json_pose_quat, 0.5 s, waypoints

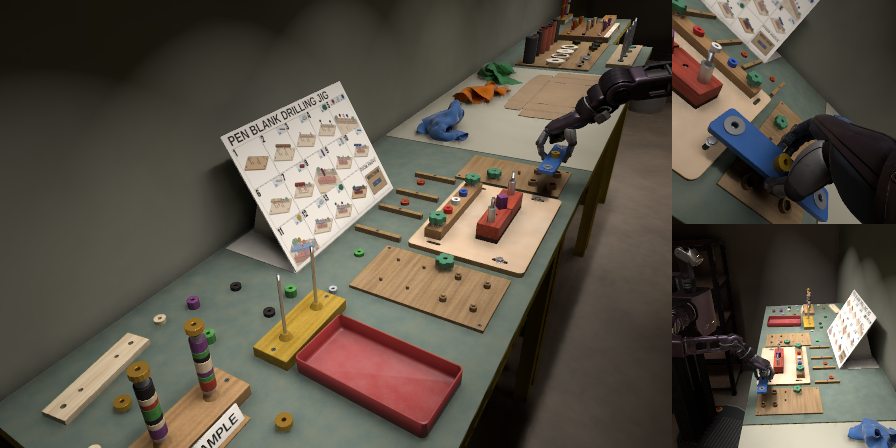R 515 -255 80, 0 0 -100, 96 29 0, 32, tips 13 17 105, 20 61 105, 6 62 105, -8 36 47, -18 35 43. Base. Camera -35 866 588, 67 -54 -51, -65 -76 -5
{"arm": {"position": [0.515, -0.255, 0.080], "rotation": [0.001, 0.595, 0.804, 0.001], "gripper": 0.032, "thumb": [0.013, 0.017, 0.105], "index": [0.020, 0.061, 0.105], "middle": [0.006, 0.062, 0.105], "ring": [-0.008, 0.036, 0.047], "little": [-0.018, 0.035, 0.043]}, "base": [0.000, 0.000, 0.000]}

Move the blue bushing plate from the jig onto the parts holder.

{"arm": {"position": [0.517, -0.293, 0.022], "rotation": [0.003, 0.596, 0.803, -0.001], "gripper": 0.017, "thumb": [0.015, 0.039, 0.098], "index": [0.019, 0.049, 0.102], "middle": [0.005, 0.051, 0.102], "little": [-0.018, 0.034, 0.044]}}
